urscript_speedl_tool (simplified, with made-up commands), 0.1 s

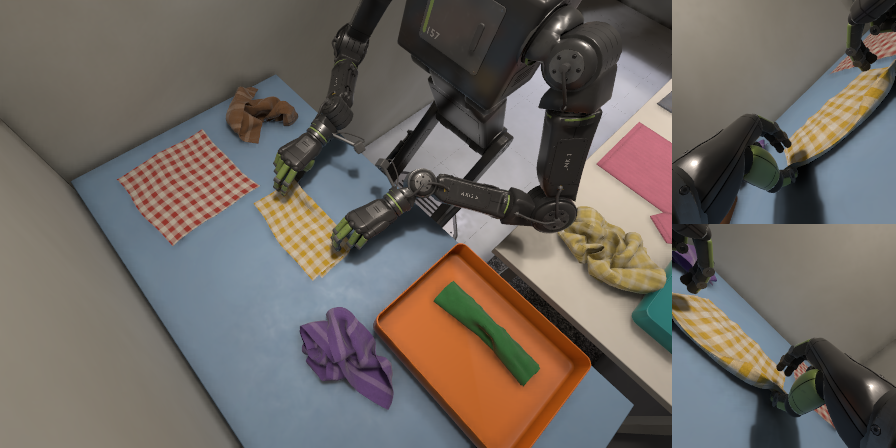R -82 797 524, -40 84 -35, -51 -53 -68, 30, tips 15 24 124, 24 70 125, 6 70 125, -10 40 66, -21 39 60. L 63 797 370, -40 85 -35, 75 52 41, 30, tips 15 -24 125, 23 -69 125, 6 -69 126, -10 -40 66, -22 -39 60. Base. Camera 830, 5 88 46, 100 -5 0

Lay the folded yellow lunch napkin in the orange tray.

right: speedl(in_tool([-0.003, -0.001, -0.001, 0.00, 0.00, 0.00]), a=5)
right: rq_move(175)
right: set_thumb([0.000, 0.000, 0.000])
right: set_index([0.000, 0.000, 0.000])
right: set_middle([0.000, 0.000, 0.000])
right: set_ring([0.000, 0.000, 0.000])
right: set_little([0.000, 0.000, 0.000])
left: speedl(in_tool([0.000, 0.000, 0.000, 0.00, 0.00, 0.00]), a=5)
left: rq_move(176)
left: set_thumb([0.000, 0.000, 0.000])
left: set_index([0.000, 0.000, 0.000])
left: set_middle([0.000, 0.000, 0.000])
left: set_ring([0.000, 0.000, 0.000])
left: set_little([0.000, 0.000, 0.000])
set_base([0.000, 0.000, 0.00])
